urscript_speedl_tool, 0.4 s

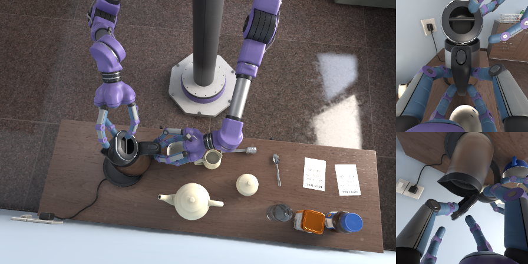R -253 949 283, 5 65 -76, 92 -33 -21, 30, tips 0 -25 179, 79 0 179, 0 25 179, -80 0 179. L -134 1085 256, -95 30 -10, -28 -67 68, 46, tips 0 36 179, 35 -4 179, 2 -30 178, -28 1 177. Camera 1232, 1 96 29, 100 -1 0

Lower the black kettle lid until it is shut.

speedl(in_tool([0.000, -0.046, 0.027, -0.01, 0.00, 0.66]), a=5) # right
rq_move(215) # right
set_thumb([0.000, 0.000, 0.000]) # right
set_index([0.000, 0.000, 0.000]) # right
set_middle([0.000, 0.000, 0.000]) # right
set_ring([0.000, 0.000, 0.000]) # right
speedl(in_tool([0.000, 0.000, 0.000, 0.00, 0.00, 0.00]), a=5) # left
rq_move(214) # left
set_thumb([0.000, -0.003, -0.002]) # left
set_index([0.000, 0.003, 0.002]) # left
set_middle([-0.003, -0.003, 0.003]) # left
set_ring([0.005, -0.001, -0.002]) # left
